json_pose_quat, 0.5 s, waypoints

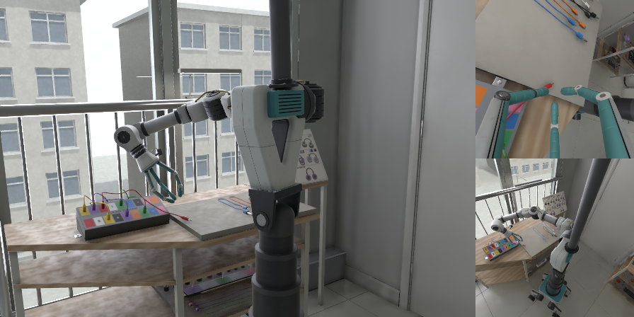R 522 -64 114, -45 -37 -81, -86 43 29, 26, tips 0 -20 200, 17 10 200, -17 10 200. Base. Camera -628 870 533, 65 -73 -18, -75 -66 -1
{"arm": {"position": [0.522, -0.064, 0.114], "rotation": [0.308, 0.535, -0.786, 0.028], "gripper": 0.026, "thumb": [0.000, -0.020, 0.200], "index": [0.017, 0.010, 0.200], "middle": [-0.017, 0.010, 0.200]}, "base": [0.000, 0.000, 0.000]}

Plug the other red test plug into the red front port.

{"arm": {"position": [0.499, -0.088, 0.039], "rotation": [0.264, 0.454, -0.851, -0.009], "gripper": 0.027}}
